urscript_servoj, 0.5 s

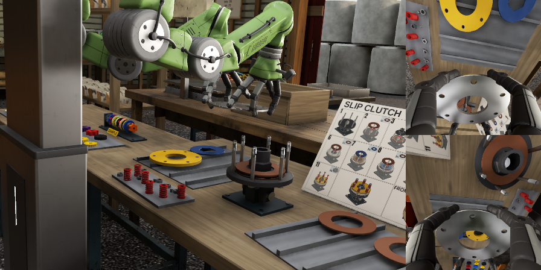R joints -6 -27 90 53 123 157 -65, 460 -107 1051, -2 17 -99, -99 -13 0, 50, tips 20 -33 147, 18 33 147, -18 103 128, -18 -104 128. L joints -22 -19 72 71 116 164 -39, 444 23 1050, 3 -19 -98, 99 15 0, 50, tips 20 33 147, 18 -34 147, -18 -102 130, -18 102 130. Torso joints 804. Base. Camera -442 -999 1250, 61 76 -22, 79 -61 6
servoj([-0.1024, -0.4630, 1.5690, 0.9298, 2.1537, 2.7391, -1.1271]) # right
rq_move(154) # right
set_thumb([0.020, -0.033, 0.147]) # right
set_index([0.018, 0.033, 0.147]) # right
set_middle([-0.018, 0.103, 0.128]) # right
set_ring([-0.018, -0.104, 0.128]) # right
servoj([-0.3763, -0.3279, 1.2525, 1.2446, 2.0174, 2.8637, -0.6827]) # left
rq_move(153) # left
set_thumb([0.020, 0.033, 0.147]) # left
set_index([0.018, -0.034, 0.147]) # left
set_middle([-0.018, -0.102, 0.130]) # left
set_ring([-0.018, 0.102, 0.130]) # left
set_torso([0.804])
set_base([0.000, 0.000, 0.0000])

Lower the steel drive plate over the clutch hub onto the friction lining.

servoj([-0.1291, -0.4493, 1.5610, 0.9283, 2.1564, 2.7467, -1.1092]) # right
rq_move(184) # right
set_thumb([0.019, -0.030, 0.146]) # right
set_index([0.018, 0.031, 0.147]) # right
set_ring([-0.018, -0.103, 0.128]) # right
servoj([-0.3682, -0.3233, 1.2501, 1.2474, 2.0337, 2.8674, -0.6893]) # left
rq_move(184) # left
set_thumb([0.018, 0.031, 0.147]) # left
set_index([0.018, -0.031, 0.147]) # left
set_middle([-0.018, -0.105, 0.127]) # left
set_ring([-0.018, 0.105, 0.127]) # left
set_base([-0.049, -0.092, -0.1214])
